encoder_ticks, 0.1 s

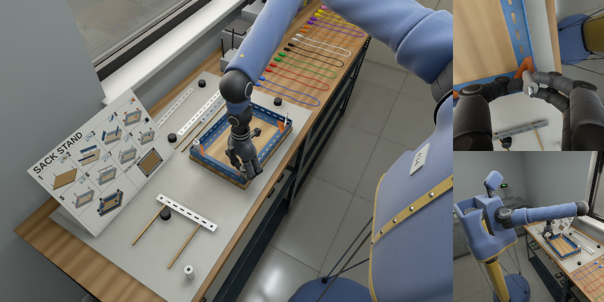R joints 98 42 -120 125 -65 -4 21, 563 -191 71, -7 4 -100, -86 51 8, 12, tips 0 -19 158, 15 16 160, -15 16 160. Torso joints 803. Base. Camera 369 443 987, 24 -59 -77, -94 -35 -2
3167,2522,686,3468,1307,2004,2281,12,0,-19,158,15,16,160,-15,16,160,803,0,0,2048

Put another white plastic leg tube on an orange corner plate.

3167,2523,686,3469,1307,2003,2282,14,0,-20,158,15,17,160,-15,17,160,803,0,0,2048
